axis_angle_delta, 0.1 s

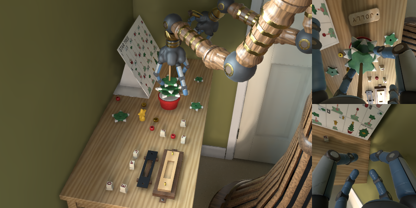R 597 -417 222, 60 -20 -78, -31 -95 1, 51, tips 0 -35 179, 35 0 179, 0 35 179, -35 0 179. L 578 -83 150, 0 0 -100, -64 -77 0, 74, tips 0 47 179, 135 0 167, 0 -46 179, -135 0 167. Base. Camera 68 1177 1034, 34 -72 -60, -91 -42 0

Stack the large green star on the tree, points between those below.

right position: 0.0 0.0 0.0; gripper: 5.1; thumb: 0.0 -0.1 0.0; index: 0.0 0.0 -0.1; middle: 0.0 0.0 0.0; ring: 0.0 0.0 0.0
left position: 0.0 0.0 -0.2; rotation: -0.55 -0.84 0.01 0.3; gripper: 5.8; thumb: 0.0 -0.3 -0.1; index: 0.0 0.0 0.0; middle: 0.0 0.4 -0.1; ring: 0.0 0.0 0.0
base: 0.0 0.0 0.0
